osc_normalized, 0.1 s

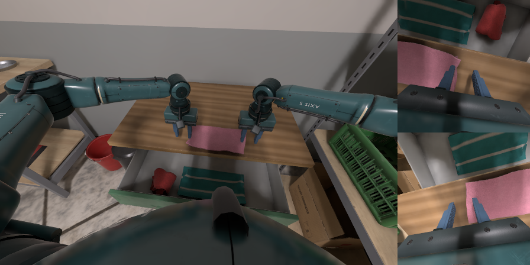R 505 -126 854, 0 -1 -100, -1 100 -1, 41. L 495 131 852, -1 0 -100, 0 100 0, 40. Base. Camera 108 12 1295, 67 10 -73, 15 -99 0

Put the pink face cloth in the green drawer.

[0.056, -0.023, 0.048, 0.000, 0.000, 0.000, 0.26, 0.062, 0.021, 0.052, 0.006, 0.000, 0.000, 0.27, 0.000, 0.000, 0.000]
